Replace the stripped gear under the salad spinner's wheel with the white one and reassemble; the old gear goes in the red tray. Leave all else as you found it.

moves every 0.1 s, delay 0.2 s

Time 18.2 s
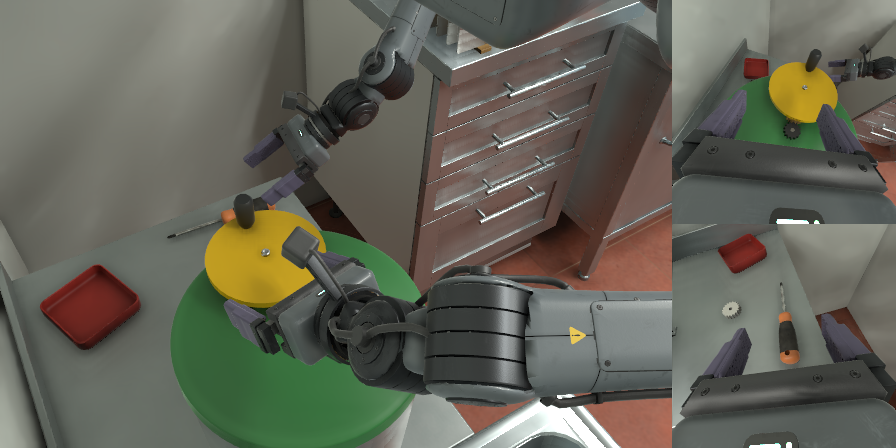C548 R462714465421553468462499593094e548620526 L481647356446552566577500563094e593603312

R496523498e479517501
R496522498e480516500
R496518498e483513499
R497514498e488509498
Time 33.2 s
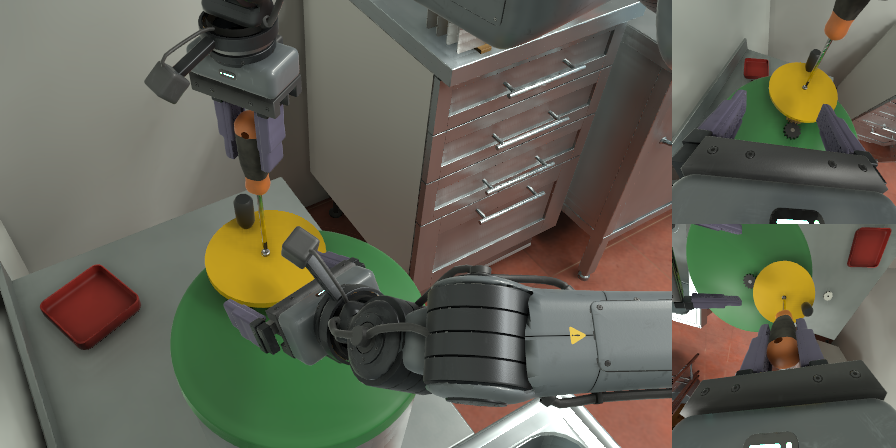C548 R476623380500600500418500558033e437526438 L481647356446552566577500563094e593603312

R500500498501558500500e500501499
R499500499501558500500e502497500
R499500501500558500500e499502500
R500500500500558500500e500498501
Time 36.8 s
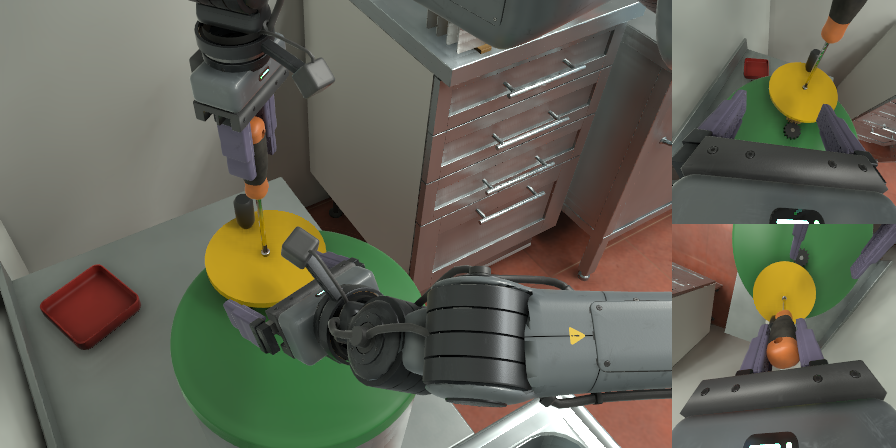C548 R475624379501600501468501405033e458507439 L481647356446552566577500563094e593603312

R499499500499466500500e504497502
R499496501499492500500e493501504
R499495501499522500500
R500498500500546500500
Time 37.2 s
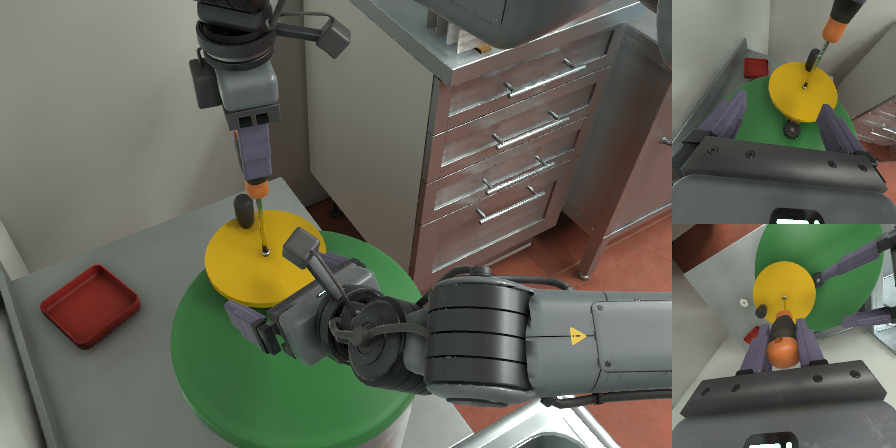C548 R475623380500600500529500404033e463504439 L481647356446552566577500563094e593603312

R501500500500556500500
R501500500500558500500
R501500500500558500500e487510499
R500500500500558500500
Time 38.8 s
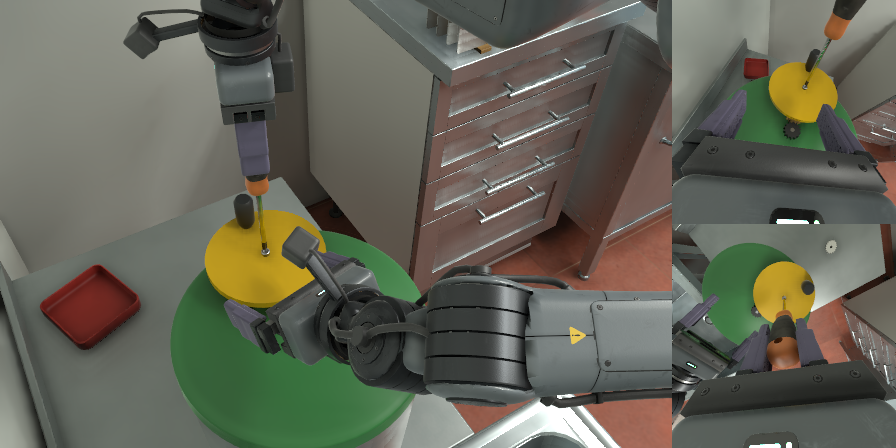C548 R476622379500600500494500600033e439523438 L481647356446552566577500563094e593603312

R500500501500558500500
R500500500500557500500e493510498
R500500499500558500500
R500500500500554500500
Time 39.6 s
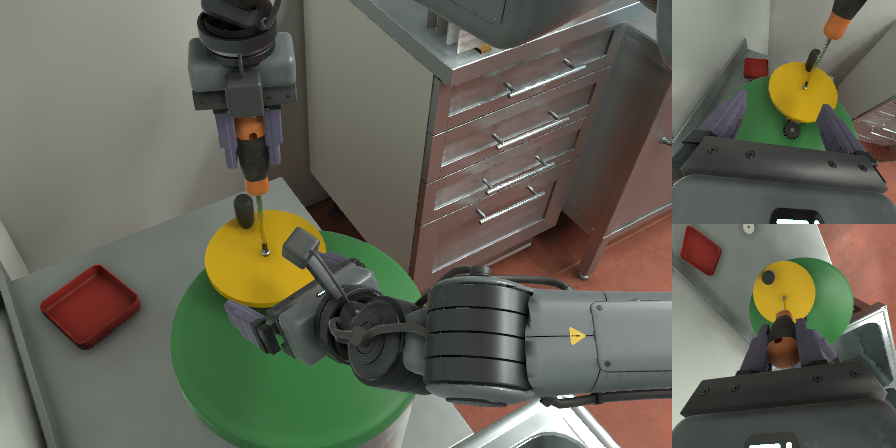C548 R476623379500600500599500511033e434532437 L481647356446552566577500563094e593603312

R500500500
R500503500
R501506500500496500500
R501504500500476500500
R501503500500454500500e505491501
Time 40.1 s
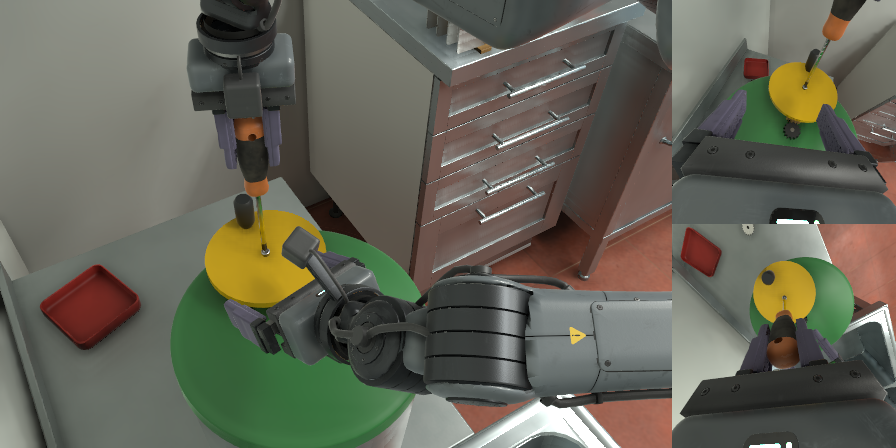C548 R475623379500600500599500511033e434532437 L481647356446552566577500563094e593603312

R501502500500444500500
R501502500500441500500e506488502
R501502500500441500500
R501502500500442500500e508487502
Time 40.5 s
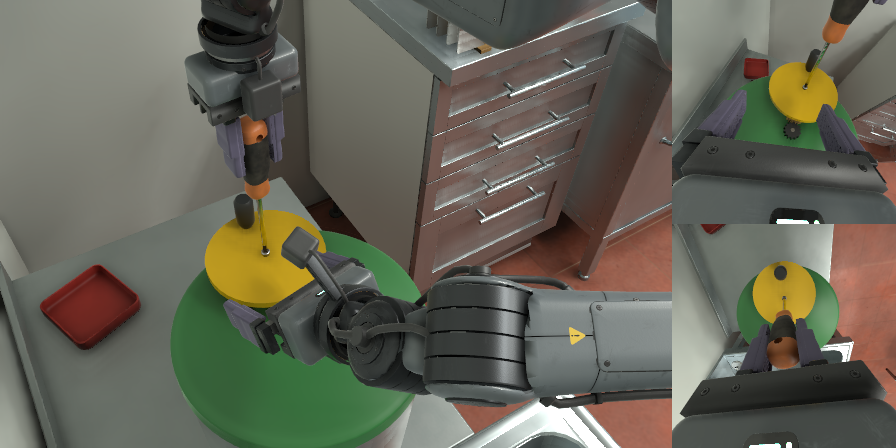C548 R476624379500600500577500564033e436529437 L481647356446552566577500563094e593603312

R501502500500442500500
R501502502499441500500e509487502
R501502502499442500500
R500502501500442500500e511488501
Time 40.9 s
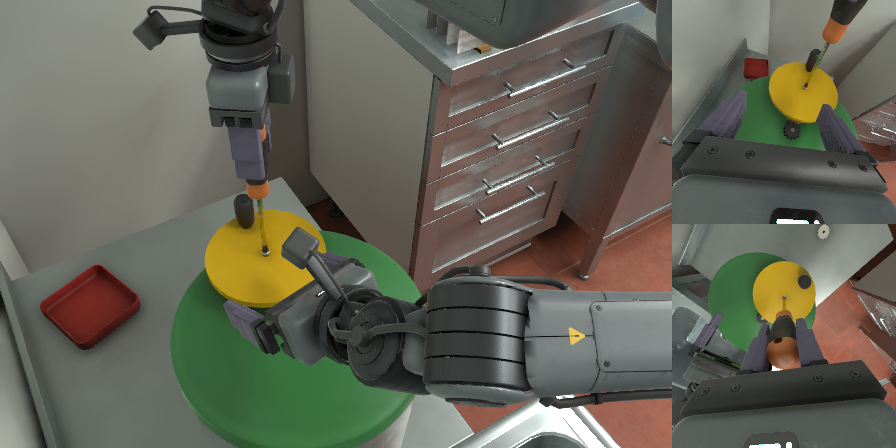C548 R476624379500600500498500600033e440523437 L481647356446552566577500563094e593603312

R500502501500441500500
R500503501500441500500e513488501
R500503500500441500500
R500503500500442500500
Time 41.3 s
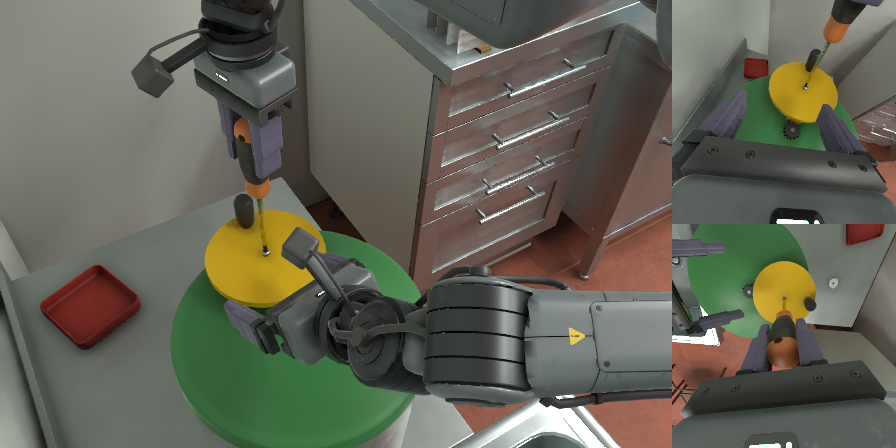C548 R476624380500600500421500561033e444518439 L481647356446552566577500563094e593603312

R500503500500442500500e515488499
R500503501499442500500
R500503501499442500500
R501503500500441501500
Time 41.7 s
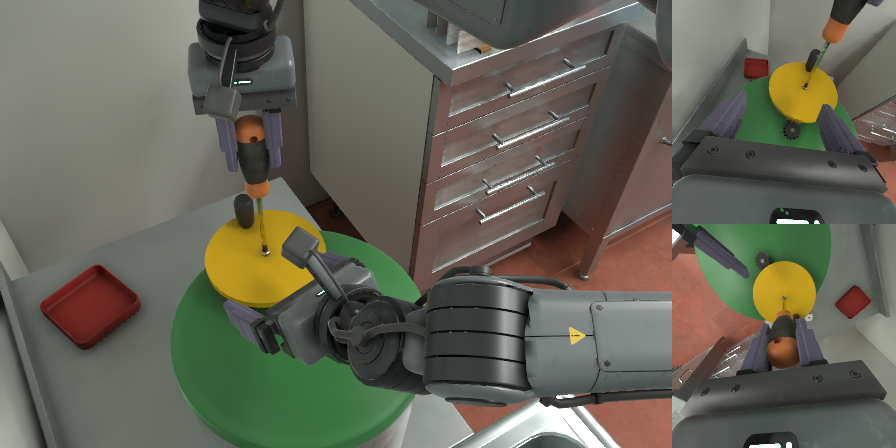C548 R476624379501600501403501476033e450512439 L481647356446552566577500563094e593603312

R501503500500441501500e519489498
R500503501499442500500
R500503501499442500500e518490499
R499502500500446500500
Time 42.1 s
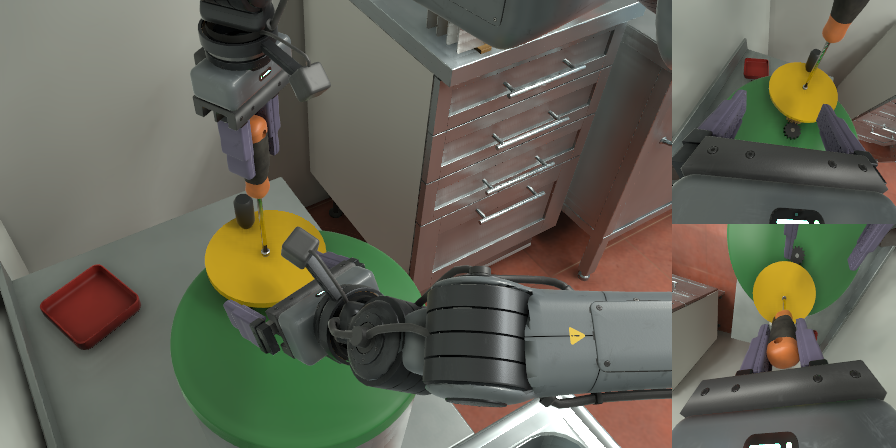C548 R476624380500600501458500409033e457507439 L481647356446552566577500563094e593603312

R499499500500466500500
R501495500500492501500
R501495500500523501500
R500498500500547500500
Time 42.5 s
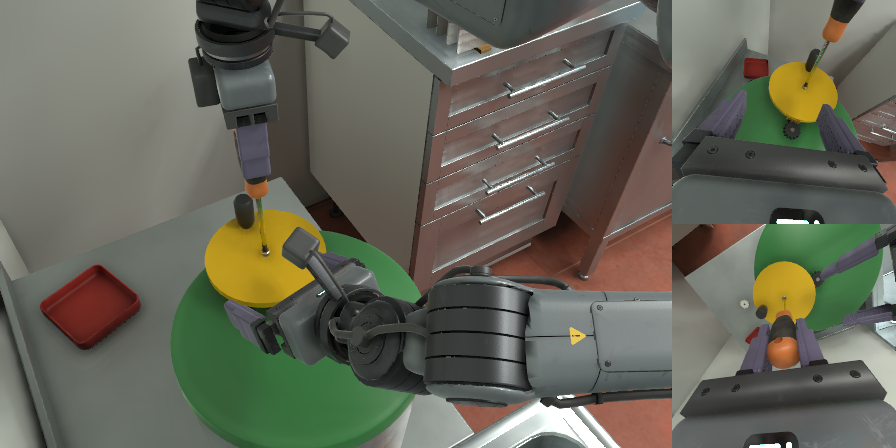C548 R475623380501600500529500404033e463504439 L481647356446552566577500563094e593603312

R500500500500556500500e484508501
R500500500500557500500
R500500500500557500500
R500499499500558500500e485510500
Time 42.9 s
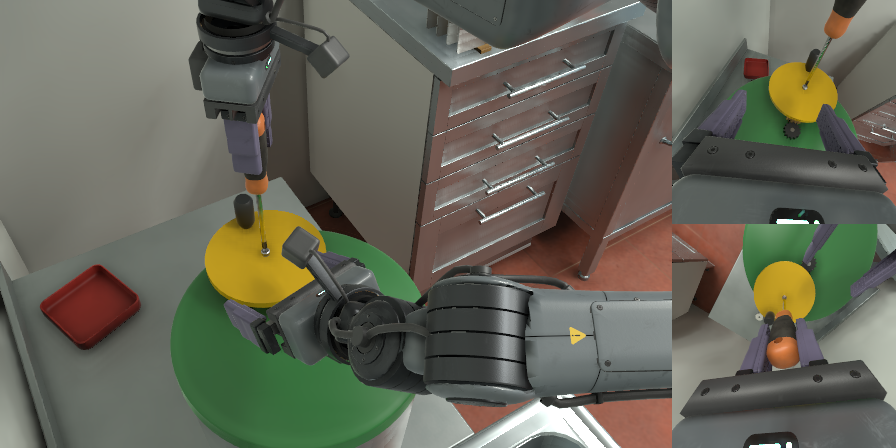C548 R476622380500600500471500404033e459506440 L481647356446552566577500563094e593603312

R500500500500558500500
R500500500500558500500
R500500500500558500500e488510498
R501500500500557501500
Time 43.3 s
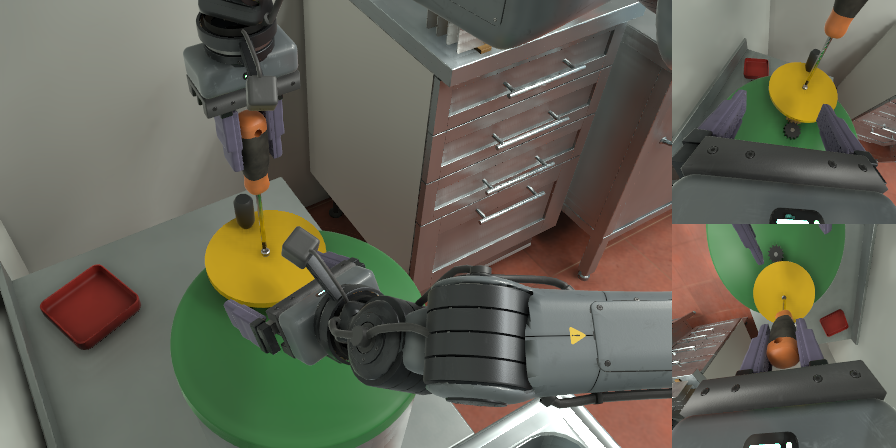C548 R476622380500600500407500462033e451511440 L481647356446552566577500563094e593603312

R500500500500557500500
R500500499500558500500
R500500500500558500500e491512498
R500500500500558500500
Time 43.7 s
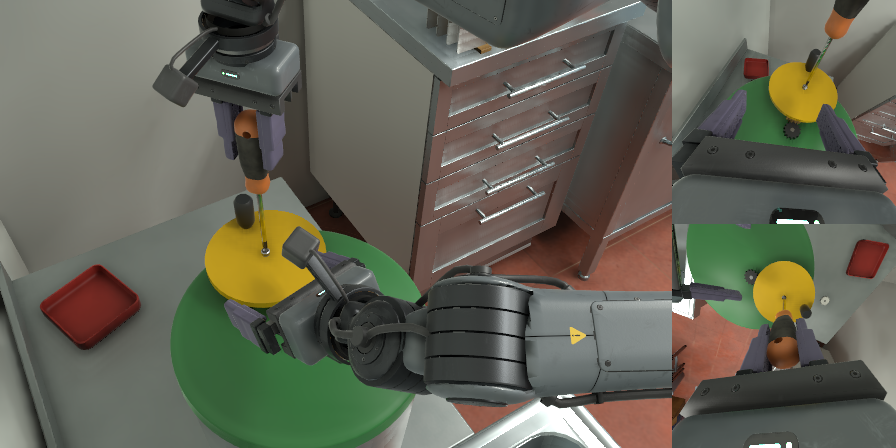C548 R476622380500600500412500548033e445516440 L481647356446552566577500563094e593603312

R500500500500558500500
R500500499501558500500e492511497
R500500498501557500500
R500500499500557500500
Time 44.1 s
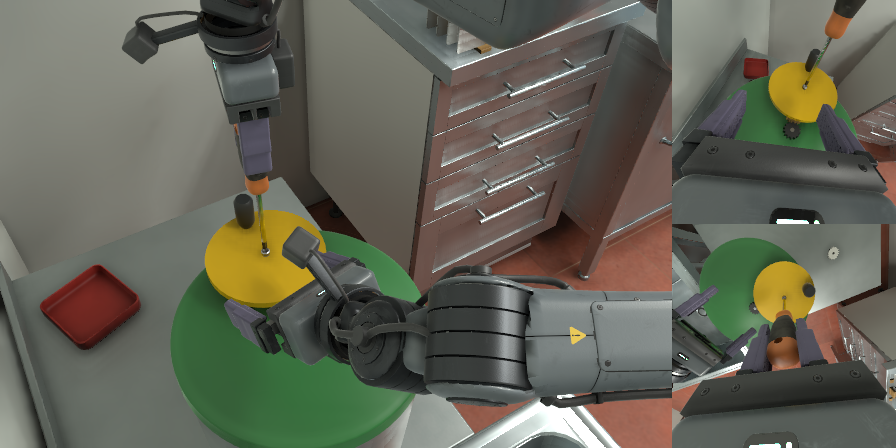C548 R476622380500600500483500599033e440522439 L481647356446552566577500563094e593603312

R499500501500558500500e491512500
R500500501500558500500
R500500500500558500500e494511498
R500500500500554500500
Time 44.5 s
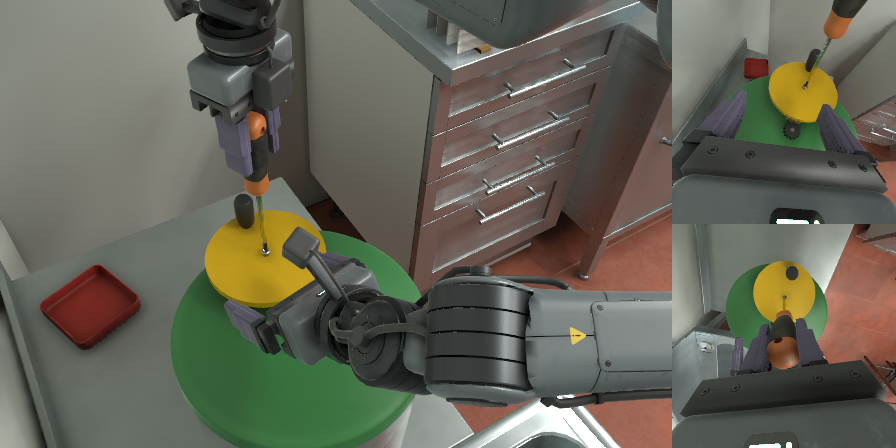C548 R475622379500600500566500575033e437527438 L481647356446552566577500563094e593603312

R500499501500533500500
R500500501500511500500
hold
hold
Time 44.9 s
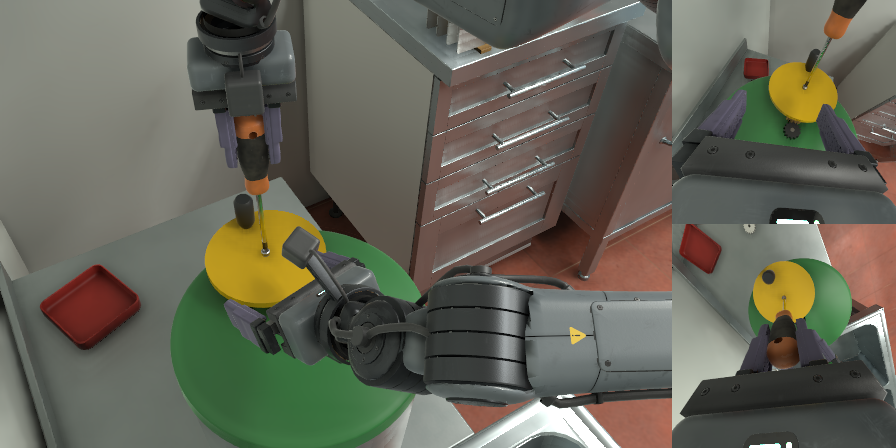C548 R476622380500600500599500512033e434532437 L481647356446552566577500563094e593603312

R500504499
R500507499500496500500
R500505500500475500500e503496499
R501502500500453500500e506489501
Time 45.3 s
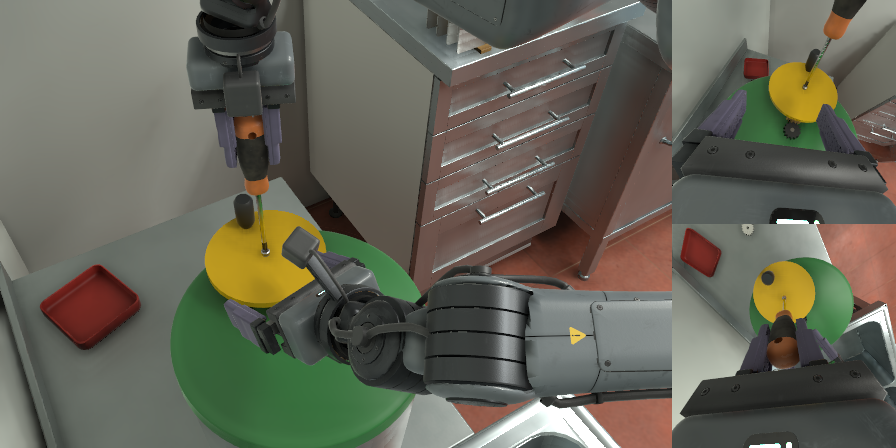C548 R476623379500600500599500510033e434532437 L481647356446552566577500563094e593603312

R501502499500444500500
R501502499500442500500
R501502501499441500500e508487502
R501502501499441500500
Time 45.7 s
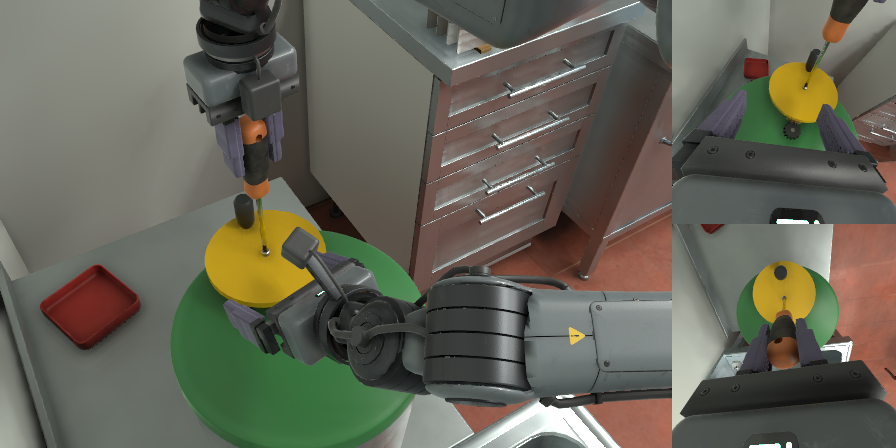C548 R476624379500600501577499564033e436529437 L481647356446552566577500563094e593603312

R500502501499442500500
R500503500500441500500e510487501
R500503500500441500500
R500503501499441500500
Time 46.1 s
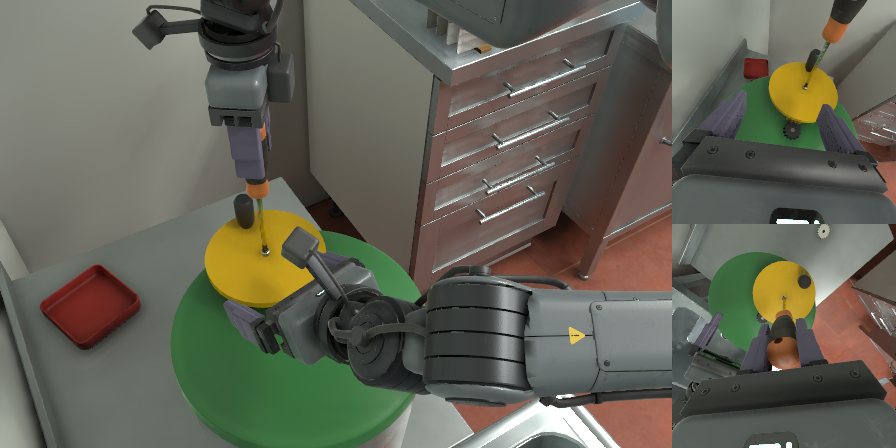C548 R476624379500600500498500600033e439524438 L481647356446552566577500563094e593603312

R500503501499442500500e512487502
R501503501499442501500
R501503501499441501500
R500503501499441500500e514488500
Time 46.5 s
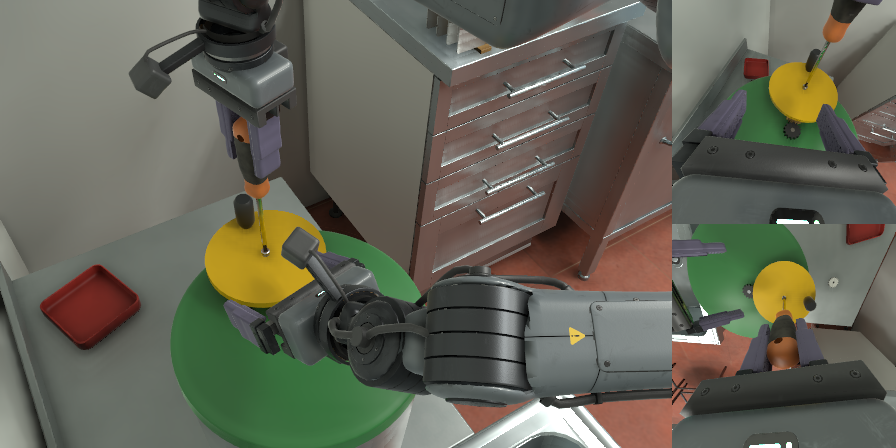C548 R476624379501600501421500561033e444518439 L480647356446552566577500563094e593603312

R500503500500441500500
R500503501499441500500
R500503501499442500500
R500503501499441500500e517489499
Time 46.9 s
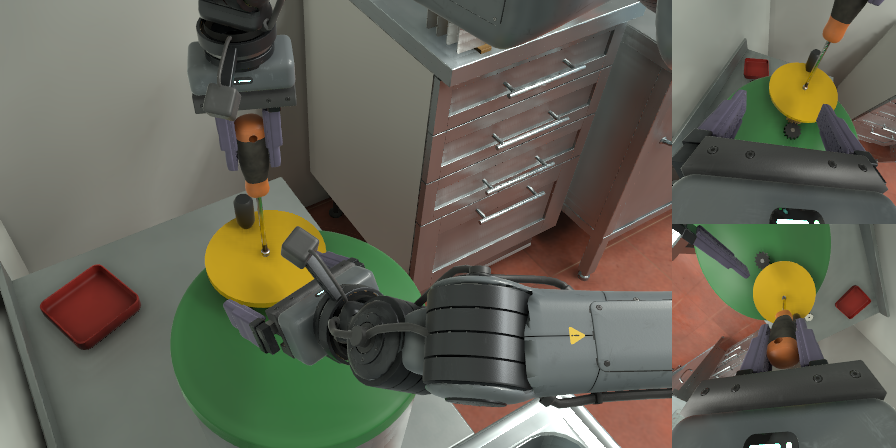C548 R476623380500600501403501476033e450512439 L480647356446552566577500563094e593603312

R500503499500441500500
R501503499500441501500
R500503500499442500500
R500502501499446500500e517492500
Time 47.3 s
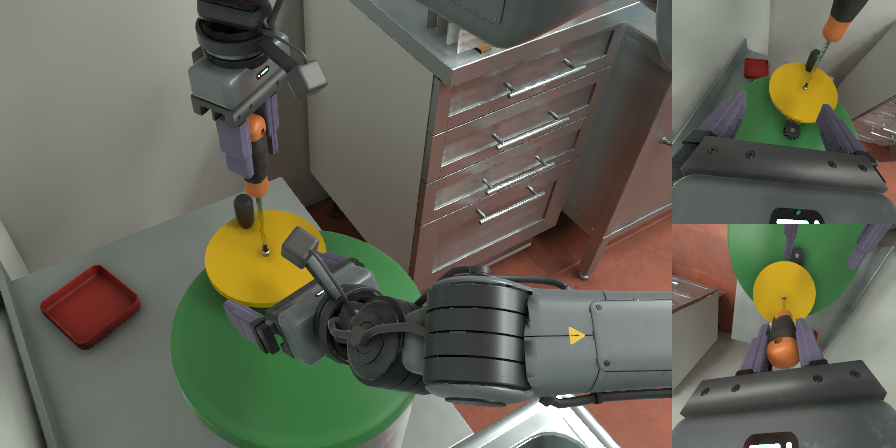C548 R475623380501600500458501409033e457507439 L481647356446552566577500563094e593603312

R500499501499466500500
R500496499500492500500e497500503
R500495500500522500500e484507502
R500497501500546500500
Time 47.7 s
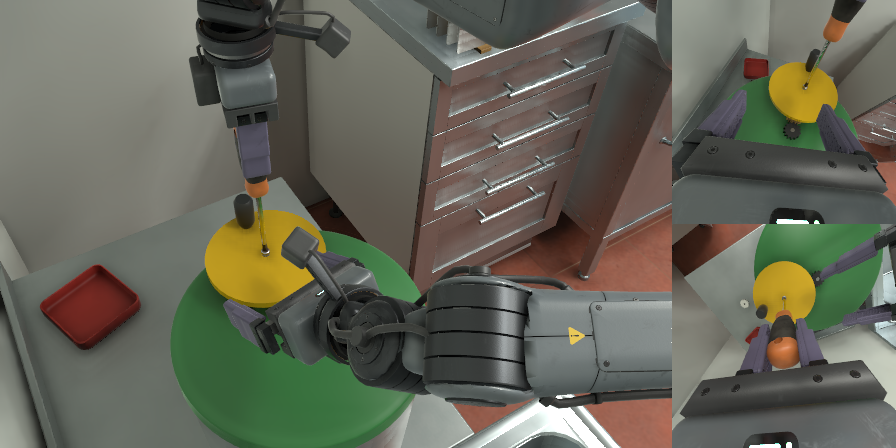C548 R476623380500600500529500404033e463504440 L481647356446552566577500563094e593603312

R500499501500556500500
R501500500500558500500
R501500500500558500500
R500500500500557500500e488510498
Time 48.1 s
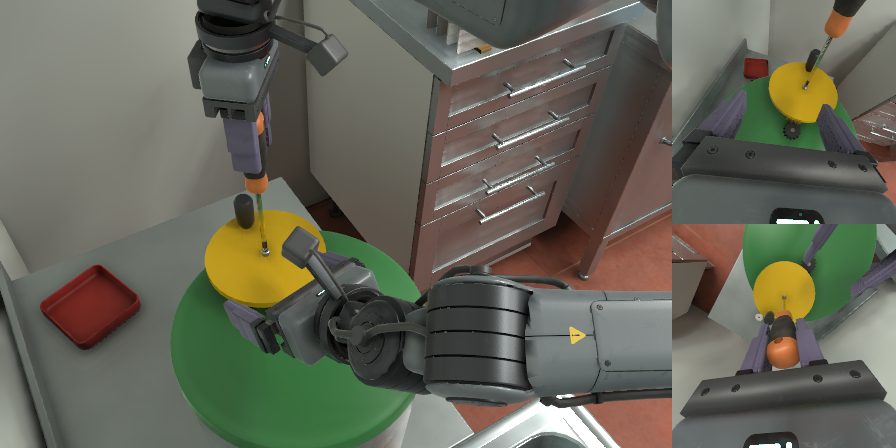C548 R476622380500600500471500404033e455507441 L481647356446552566577500563094e593603312

R499500499501557500500
R501500500500558500500
R500500500500558500500
R500500500500557500500e491511498
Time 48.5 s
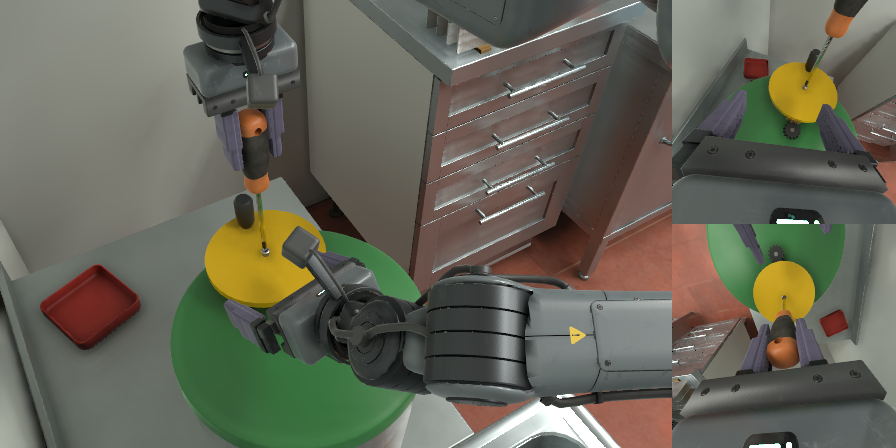C548 R476622380500600500408500462033e449512440 L481647356446552566577500563094e593603312

R500500499500558500500
R500500500500558500500
R500500499501558500500e491512497
R500500499501558500500
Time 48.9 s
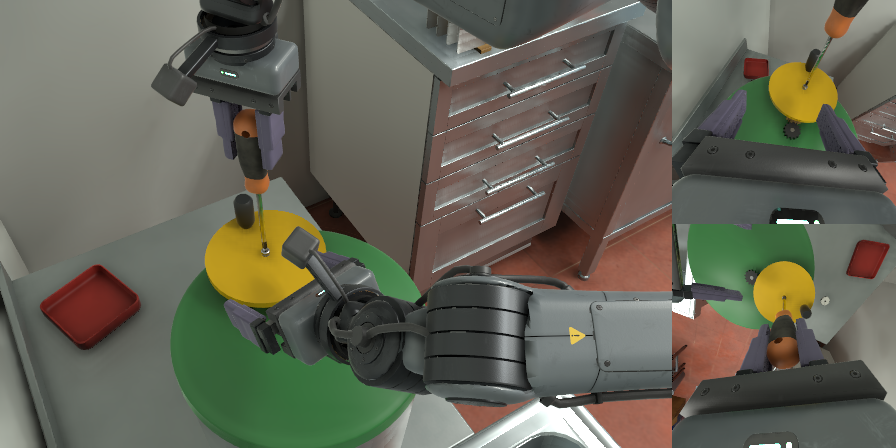C548 R476622380500600499412500548033e443518440 L481647356446552566577500563094e593603312

R500500500500558500500
R499500500500557500500e492511498
R500500500500558500500e498505498
R500500500500558500500
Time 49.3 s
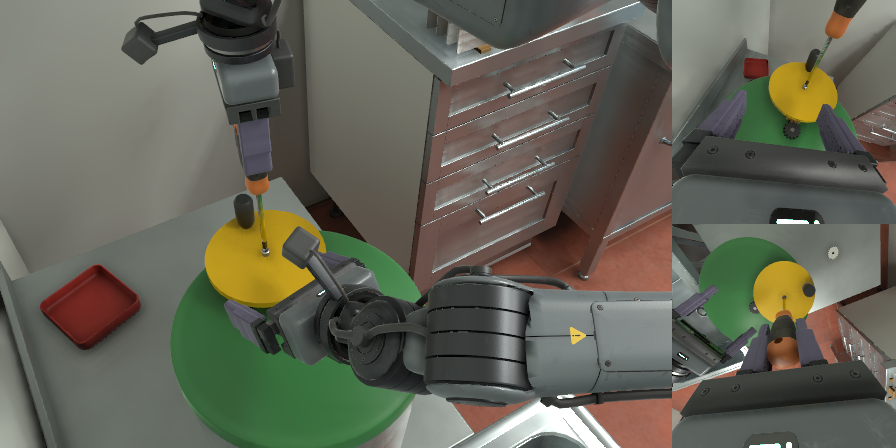C548 R476622379500600500483500599033e438524439 L481647356446552566577500563094e593603312

R500500499501558500500e494510498
R500500499501558500500
R500500501500557500500e495509498
R500500500500554500500e497503501
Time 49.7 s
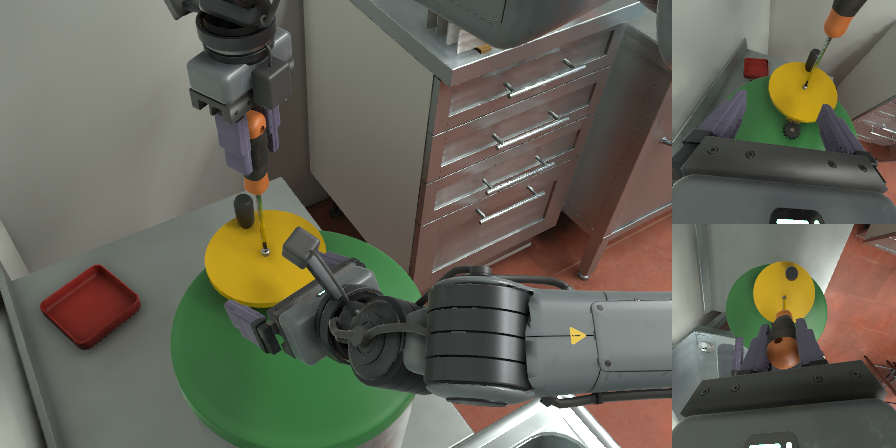C548 R476622379500600500566500575033e436528438 L481647356446552566577500563094e593603312

R500500501500533500500
R500500500500511500500
hold
hold
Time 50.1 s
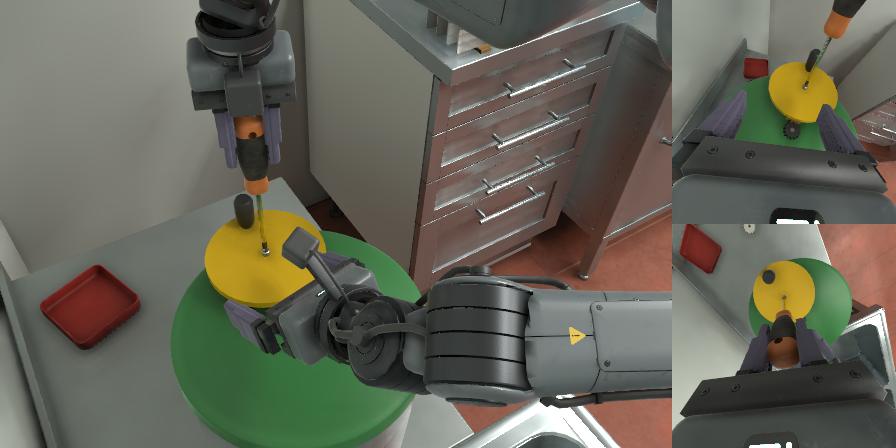C548 R476622379500600500599500512033e435530437 L481647356446552566577500563094e593603312

R500504501
R500507501500496500500
R500504500500478500500
R500502499500458500500e506491500
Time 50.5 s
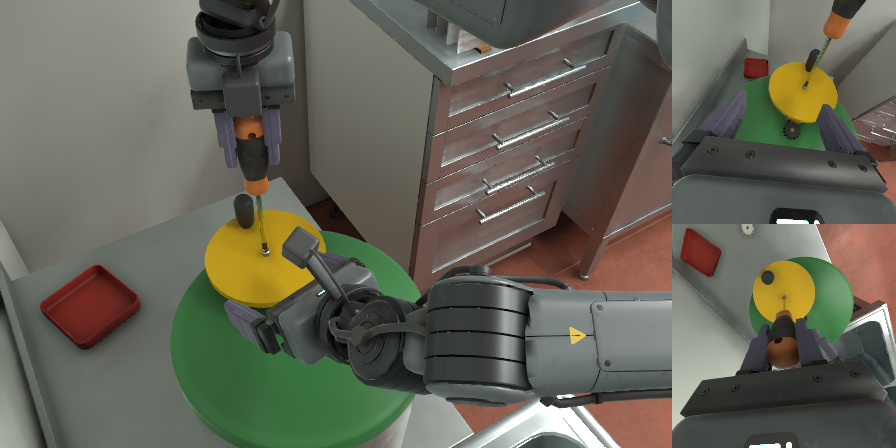C548 R476623379500600500599500510033e435531437 L481647356446552566577500563094e593603312

R500502499500449500500
R500502500499447500500
R501502500499447500500e508488501
R502502501499447501500
